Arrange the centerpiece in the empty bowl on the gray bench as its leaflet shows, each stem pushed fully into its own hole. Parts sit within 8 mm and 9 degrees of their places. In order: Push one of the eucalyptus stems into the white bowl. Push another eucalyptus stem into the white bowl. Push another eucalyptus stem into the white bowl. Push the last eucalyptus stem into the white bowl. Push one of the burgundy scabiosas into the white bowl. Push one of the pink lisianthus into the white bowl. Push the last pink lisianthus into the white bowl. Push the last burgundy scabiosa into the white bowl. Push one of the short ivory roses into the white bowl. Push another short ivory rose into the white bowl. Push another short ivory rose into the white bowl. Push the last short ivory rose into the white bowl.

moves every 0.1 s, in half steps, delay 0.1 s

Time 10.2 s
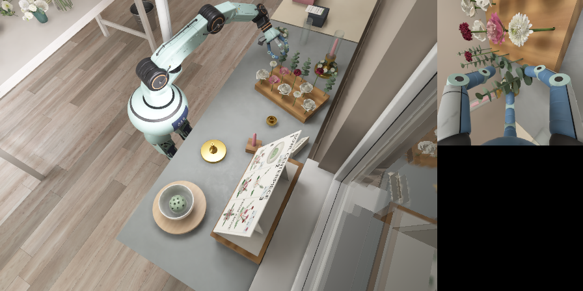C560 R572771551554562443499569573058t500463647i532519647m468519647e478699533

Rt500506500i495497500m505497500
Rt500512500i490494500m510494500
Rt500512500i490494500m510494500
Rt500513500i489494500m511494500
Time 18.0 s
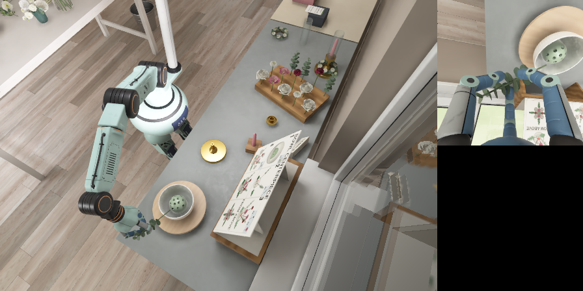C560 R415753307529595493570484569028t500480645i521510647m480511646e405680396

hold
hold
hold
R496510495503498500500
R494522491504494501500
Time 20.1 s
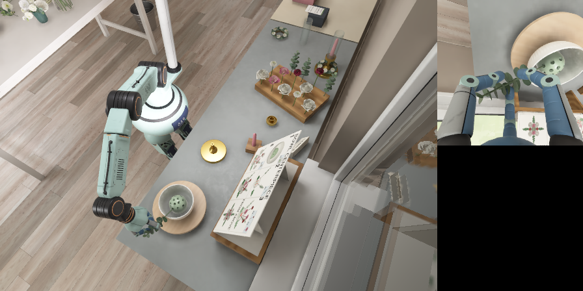C560 R419768313528596500566481573028t500480645i521510647m480511646e408682396

R504506508
R503506507
hold
Rt500506498i491497496m509497496
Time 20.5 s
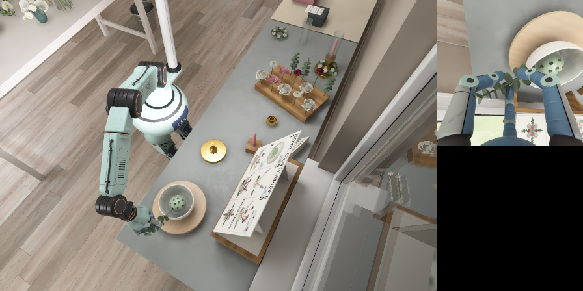C560 R419769314528596499566481573028t500480645i521510646m480510646e408680396

Ri490497496m511496496
Rt500508497i488496495m512496495
Rt500506498i491497497m509497497
R502502501t500502499i497499499m503499499
R502500501t500499500i501501500m499501500
Rt500496500i503502500m497502500
R500500500t500495500i505503500m495503500
R500498500t500485500i510507500m488508500
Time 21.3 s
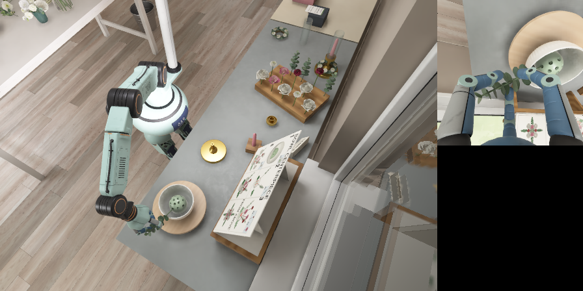C560 R420769314528596499566481573033t500477646i523510646m477511646e408680397

R498498499t500485500i509507500m489508500
R498496499t500491500m494505500
Ri502503500
R498498499
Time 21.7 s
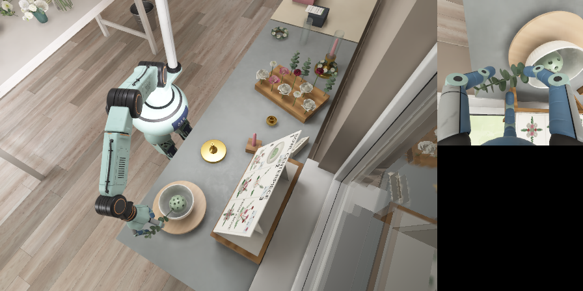C560 R419768314528596500566481573058t500463646i532517646m468518646e408680396

R498498499t500501501i500501500m501500501
hold
hold
hold
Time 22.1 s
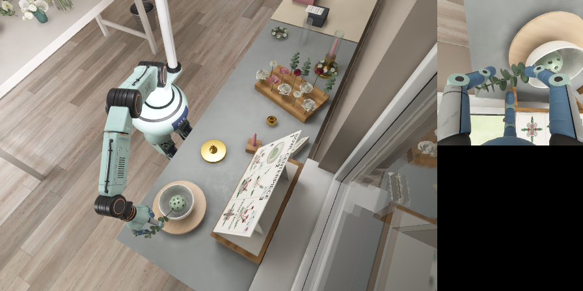C560 R419768314528596500566481573057t500464647i532518646m468518647e408680396

hold
R496492495
R493484490
R489480487
R489474485t500499500
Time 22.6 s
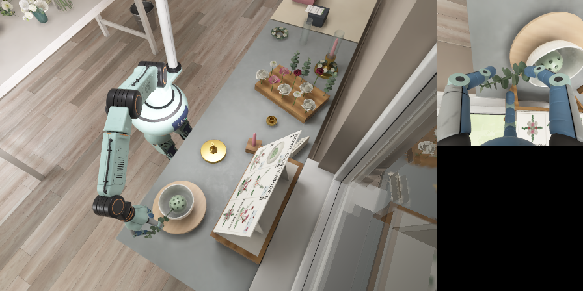C560 R418766313528596500566481573057t500464647i532518646m468518647e407681396

R490466486
R500460493
R532452520
R566446549
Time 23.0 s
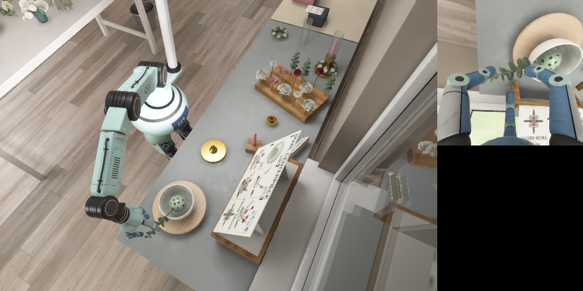C560 R417759310528596500566481573057t500463647i532518646m468518647e407682395

R584446568502504501500
R588450573505508503500
R591454575506510502500
R590458577506512502500
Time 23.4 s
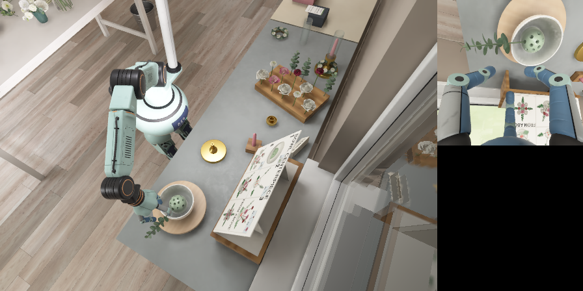C560 R436746325526596500569481570057t500463647i532518646m468518647e418662411

R592460578506512502500
R594464579507512500500
R595468580507512500500
R594470579506510499500
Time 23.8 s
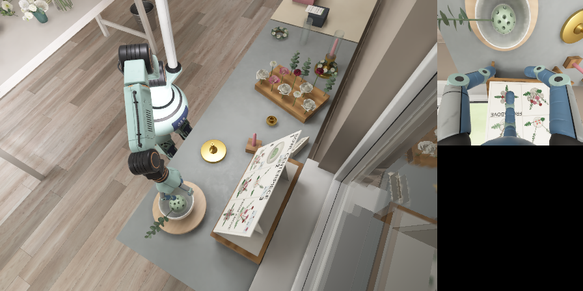C560 R453739341525597501575480563057t500463647i532518646m468518647e424653422

R594472579507510497500
R594476582508512499500
R594478582508512499500
R595480580508512496500
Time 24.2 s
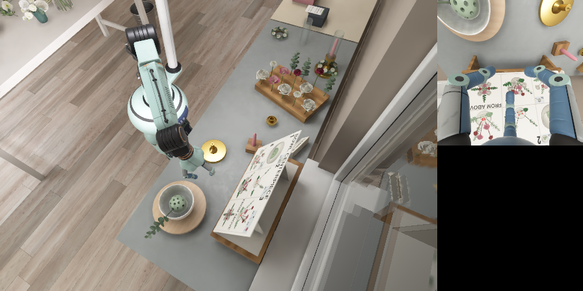C560 R474733358526597502580477555057t500463647i532518646m468518647e430647435

R595482580508512496500
R594486582510512497500
R592488581509512494500
R594490582509512494500
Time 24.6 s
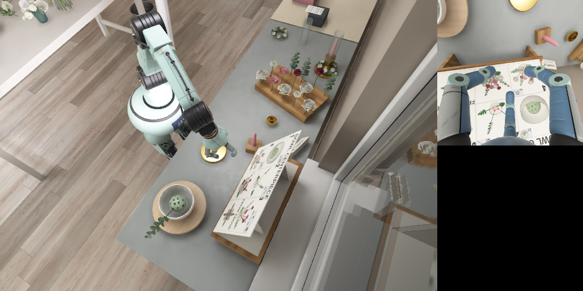C560 R498729379528596505585473544057t500463647i532518646m468518647e435643446

R591492582509512494500
R594494582510512493500
R594496582510512493500
R594500582510512493500
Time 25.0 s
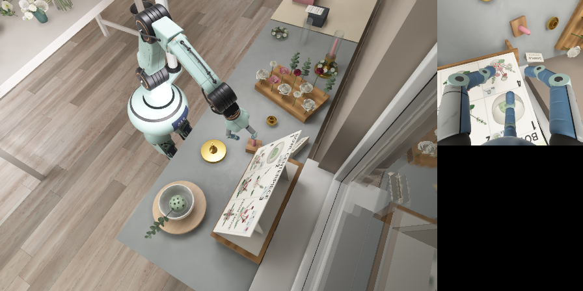C560 R515727395531595508588468535057t500463647i532518646m468518647e438643450

R594502582511512491500
R591504582513512489500
R593506583513512489500
R594508582513512489500
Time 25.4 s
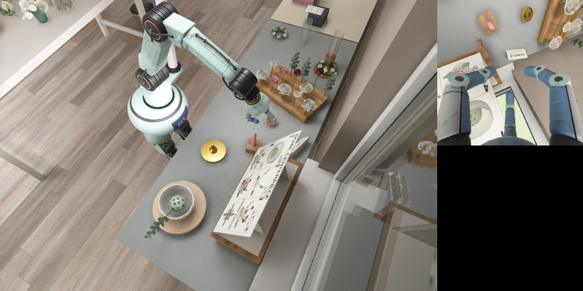C560 R536728414537592512589461524057t500463647i532518646m468518647e444644454

R593512583513512489500
R591514582514512488500
R591516582514512488500
R592520581512510487500
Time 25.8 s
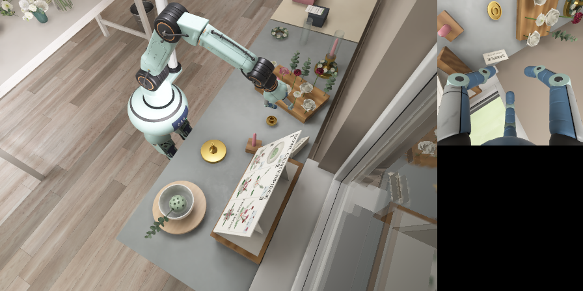C560 R559730435546587517587452510057t500463647i532518646m468518647e456649457

R592522581513510485500
R591524582515510486500
R590528581515510486500
R590532581516510484500
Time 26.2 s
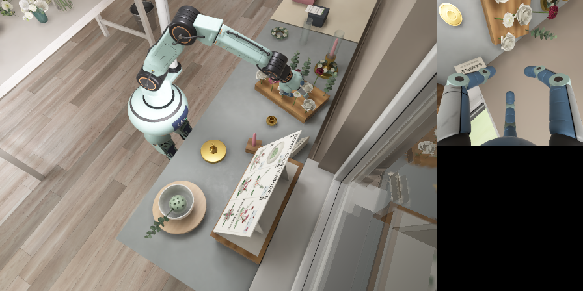C560 R577734451554582520584445500057t500463647i532518646m468518647e464654460

R590534581516510484500
R590536581515510486500
R588538580515508486500
R586542576514508483500
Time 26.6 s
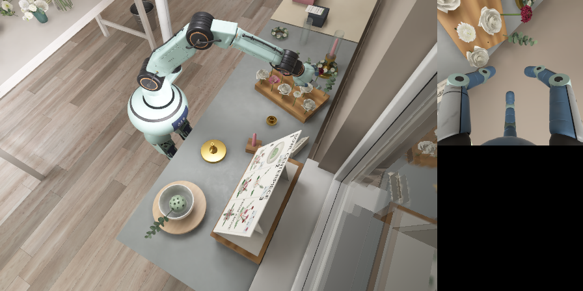C560 R596741470563574525578439487057t500463647i532518646m468518647e476664465

R581544572513508485500
R573542567514506488500
R560538553513506489500
R547532538507504490500
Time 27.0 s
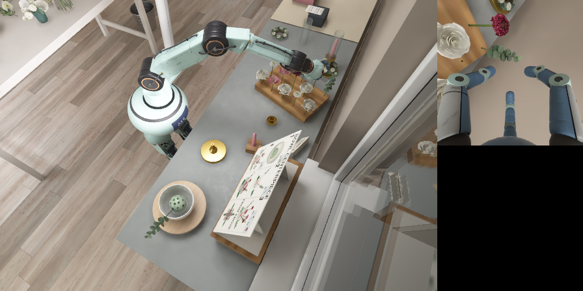C560 R616751488571564529570434475057t500463647i532518646m468518647e490682473

R530524524
R519516511
R511508505501500498500
R505506503
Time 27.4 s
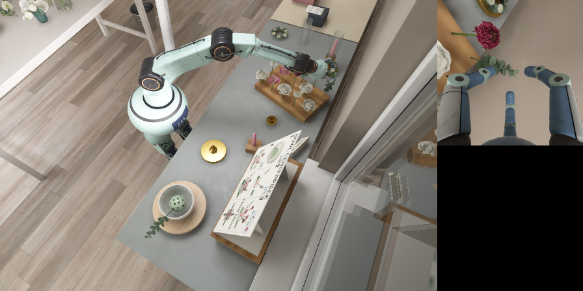C560 R621755493573561529568432472057t500463647i532518646m468518647e493688475

hold
hold
hold
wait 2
R506514502
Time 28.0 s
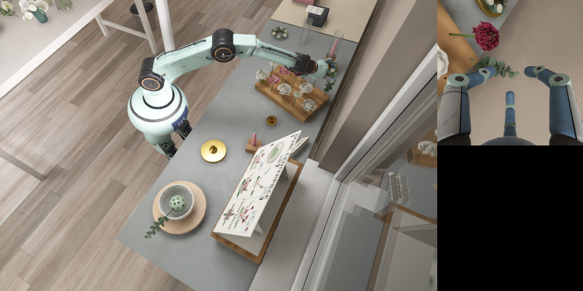C560 R622756493574561530568432472057t500463647i532518646m468518647e494689475

R509528504
R511538505
R513542506
R513540506
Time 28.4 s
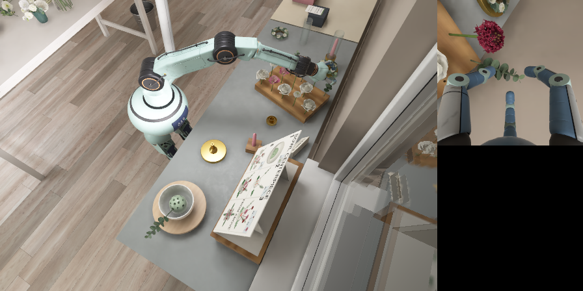C560 R623761494573561530568432472057t500463647i532518646m468518647e496693475

R511534505
R508524503
R505518503
R503512502
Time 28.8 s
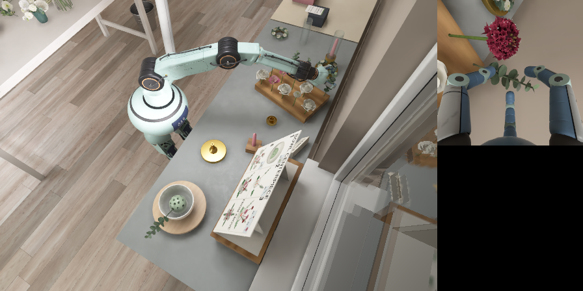C560 R626769495573561530568432472057t500463647i532518646m468518647e498701476

R504508501
R503504500
R500502500
hold
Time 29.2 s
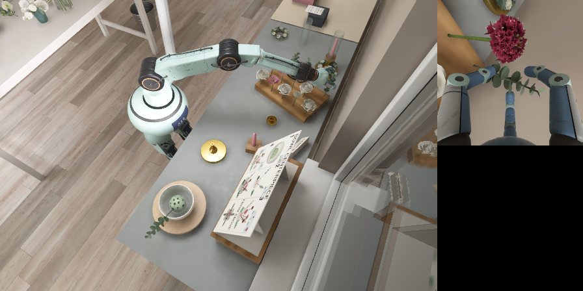C560 R626770496574561530568432472057t500463647i532518646m468518647e499702476

Rt500506500i495497500m506497500
Rt500513500i490494500m511494500
Rt500513500i490494500m511494500
Rt500513500i490494500m511493500
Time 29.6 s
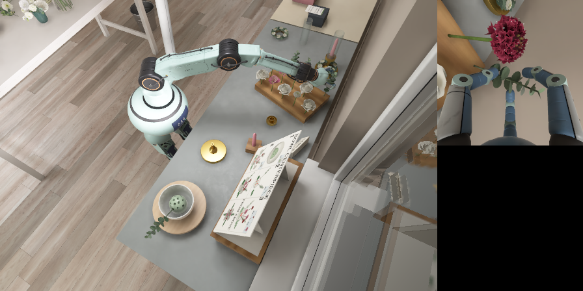C560 R626770496574561530568432472042t500471647i526515647m475515647e499702476

Rt500512500i489494500m500499499
Rt500503499i497499499m504496498
Rt500505497i493497496m508493496
Rt500508494i489494493m514489493
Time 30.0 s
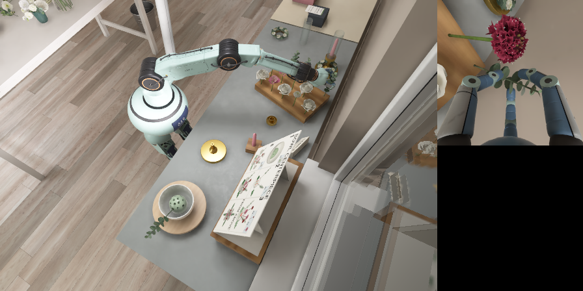C560 R626771495574561529568432472033t500477648i522512648m478515647e499702476

Rt500510495i488494494
Ri489496495
Ri490497496m511488494
Ri490498496
hold
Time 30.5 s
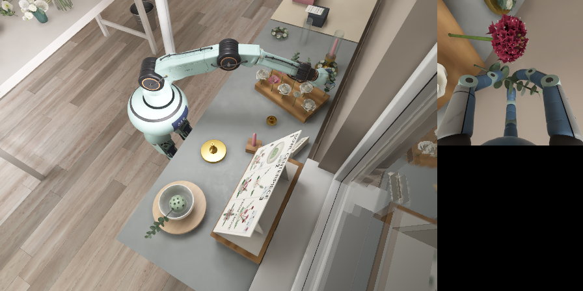C560 R626771495574561529568432473031t500477646i520510646m480515647e499702476

R502498501
R502490501
R500484500m510487494
R499476502
R502470501
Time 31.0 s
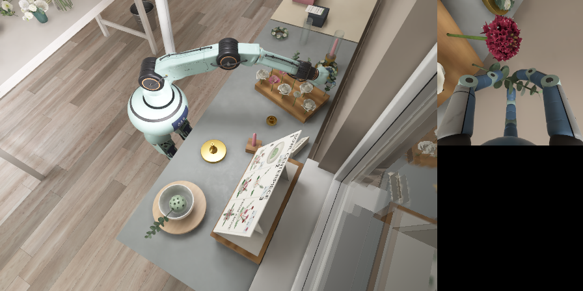C560 R626768495574561529568432473031t500477646i520510646m480514647e498701476

R502464501
R500458500i490499496m510486494
R498444499
R493436495i492495496m513493494
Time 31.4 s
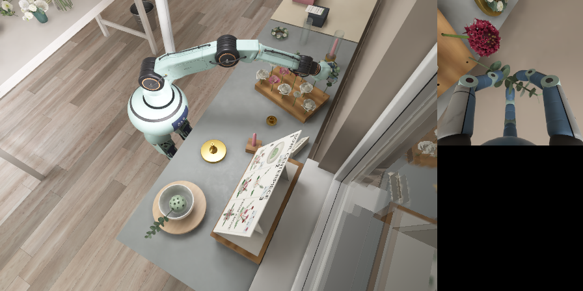C560 R626758495574561529568432472029t500478646i518511645m479512647e496696476

R477426484498500503500
R459422471495498507500
R437424458490496510500
R418434446487494515500
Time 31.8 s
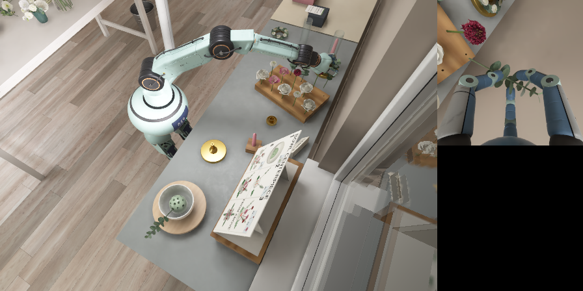C560 R618741489571565528571433476029t500478646i519510645m480513646e489680473

R408444439486494517500
R404456434484494518500
R401466432483492520500
R398474432483492520500
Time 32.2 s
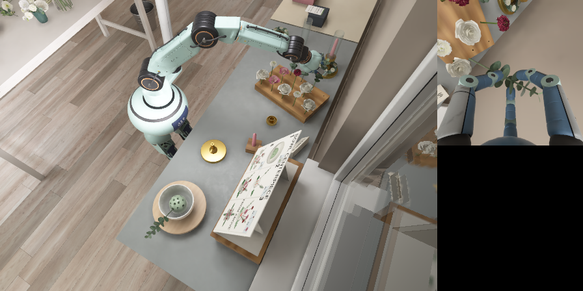C560 R600732477563574524578439485029t500478646i519510645m480513646e478665469

R400480431483492520500
R398484430485492521500
R397488431486492520500
R400492431484492518500
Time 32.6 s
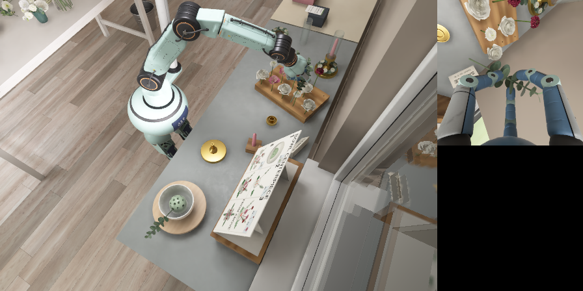C560 R574727460550585518587450498029t500478646i519510645m480513646e461651465

R398496430484492518500
R398500430486490520500
R400502431486490520500
R399504428486490520500
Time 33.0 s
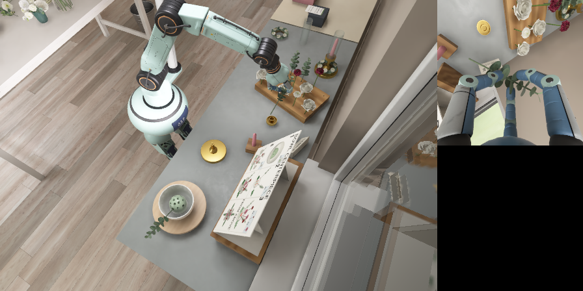C560 R554727447539591512591460507029t500478646i519510645m480513646e451645463

R398506430487492518500
R398508430487492515500
R397512427487490515500
R399514428490490515500
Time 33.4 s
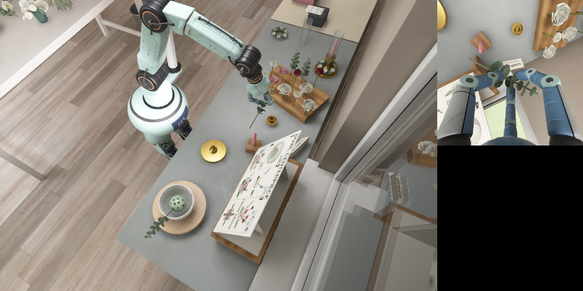C560 R529728429527596505594472518029t500478646i519510645m480513646e438640462

R399516428490490515500
R396516428490490515500
R398518430489490512500
R399522428489490512500i491496497m513493494
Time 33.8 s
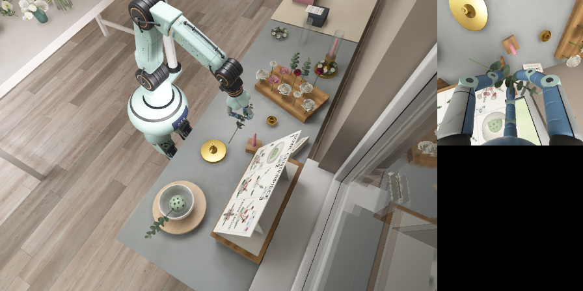C560 R509731416520598501595481526029t500478646i519510645m480513646e432638462

R397524427490492510500
R400524426493492510500
R401526429493490510500
R401528429491490509500
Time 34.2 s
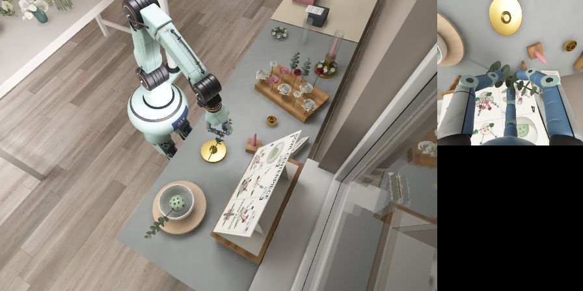C560 R487736400514599496594488533029t500478646i520510645m480514646e427637462

R407528431491492509500
R412528435493492507500
R425526444494494505500
R434524451494494505500
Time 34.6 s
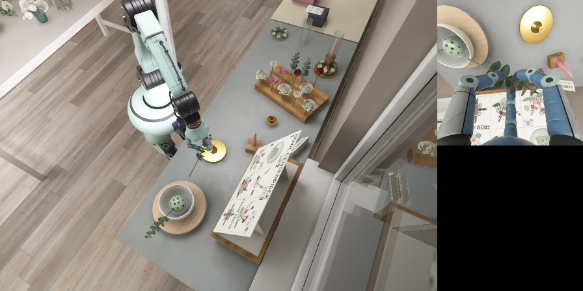C560 R467742386510599492592493540029t500478646i520510645m480514646e425637458

R447520460495494504500
R458518470497496505500i490497496
R470514476
R480510483498498503500
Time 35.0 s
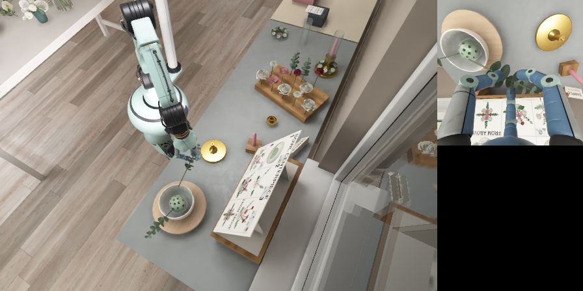C560 R456746377508599490590497543029t500478646i520510645m480514646e425638453

R488506489
R490504493
R495504494
R496504495
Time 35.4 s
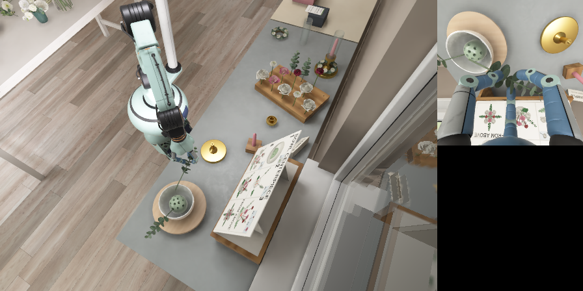C560 R454748375507599490590498544029t500479646i520510645m480514646e425639451

hold
R500500500498500499500
hold
hold
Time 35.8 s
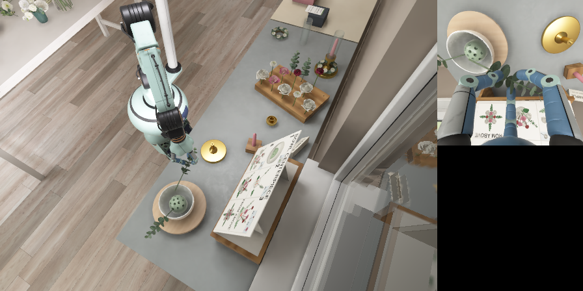C560 R454748375508599489590498544029t500479646i520510645m480514646e425639451

hold
R504510505500498500500
R508522513
R510532517498498499500t500508497i489498496m513492494
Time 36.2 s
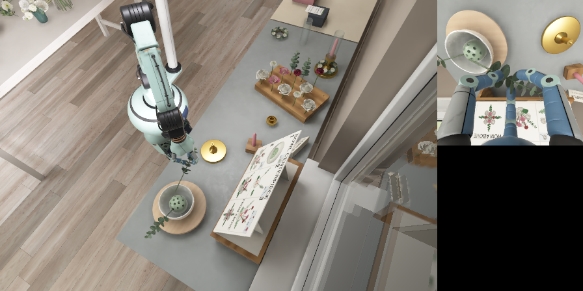C560 R454750376508599489589498545029t500479646i520510645m480514646e425639451

R510536517497496498500
R508536516497496498500
R508536513
R505534506497498500500
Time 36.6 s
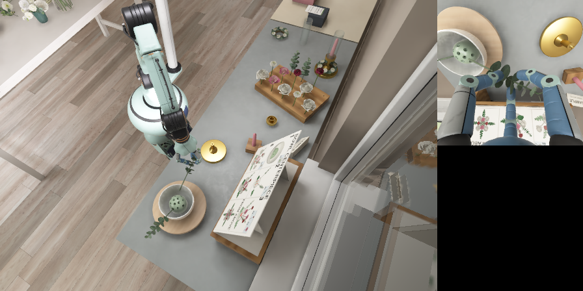C560 R456758380509599487588498547029t500479646i519511645m480514647e427640449

R502530501
R500524497498498499500
R496520495
R496516492
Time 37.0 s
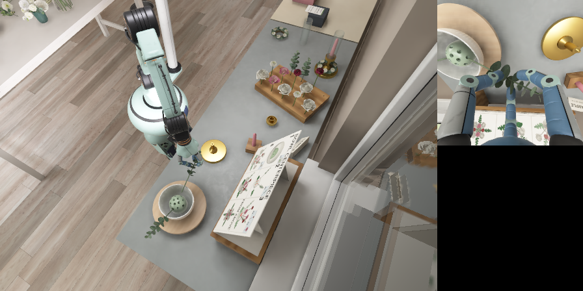C560 R456764379510599486588498548029t500479646i519511645m480514647e428641446

R495512489
R495510489
R494508491
R494508488
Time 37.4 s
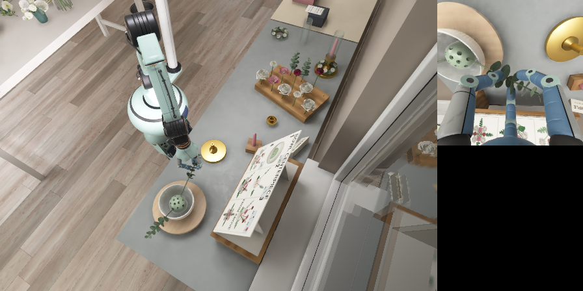C560 R455766377510599486588498548029t500479646i519511645m480514647e429642443

R494508488
R494510488
R492510487
R494508488
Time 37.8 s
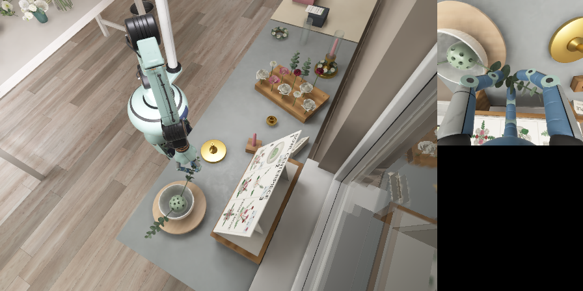C560 R454768375510599486588498548029t500479646i520511645m480514647e429643441

R495506489
R496506492
R496506495
R498504496
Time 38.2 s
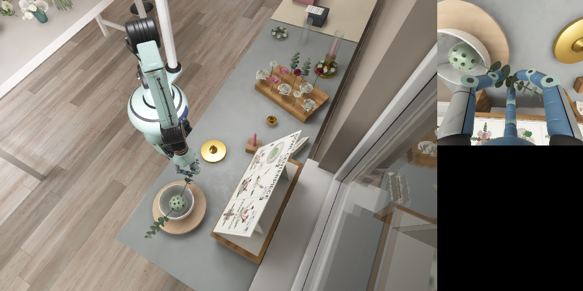C560 R453770373510599486588498548029t500479646i520511645m480514647e429645438

Ri490495496m512491494
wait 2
R498500499t500505497i492496497m510492495
R500498500t500497499i500501499m501496498
R500498500t500488501i509506501m492502500
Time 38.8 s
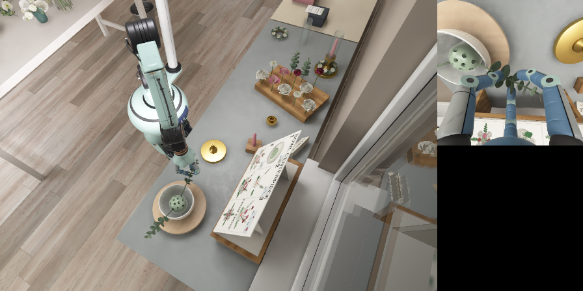C560 R453769373510599486588498548030t500478646i520510645m480513646e429645438

R500498500t500486501i511508501m488505500
R500498503t500488501i511508502m487506501
R500498503t500494500i506504501m493504500
R502496501m498501500
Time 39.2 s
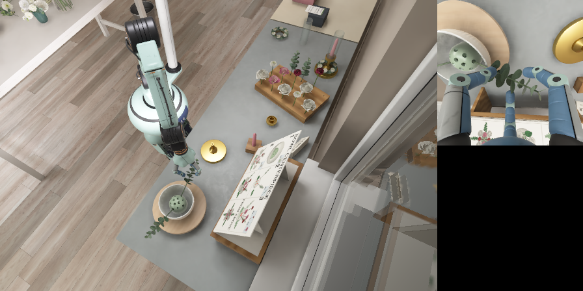C560 R453769373510599486588498548056t500464647i531518647m468518647e429644439

hold
R500498503
R500498503
hold
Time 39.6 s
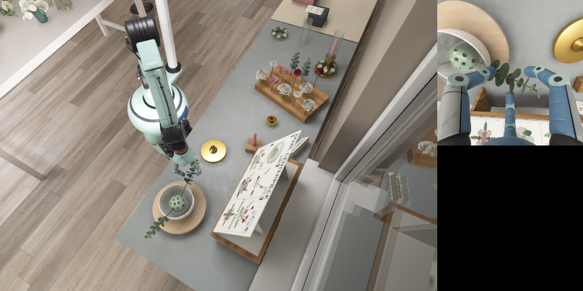C560 R453768373510599486588498548057t500463647i531518647m468518646e429644440

hold
R503492507
R505482513
R506474519
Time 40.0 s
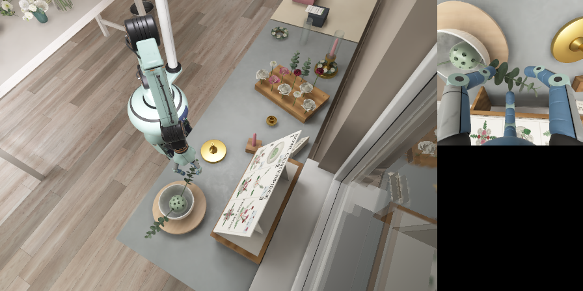C560 R454767374510599486588498548057t500463647i531518647m469518646e429644440

R511470523m499500500
R521466532
R533468543
R550472558504500498500
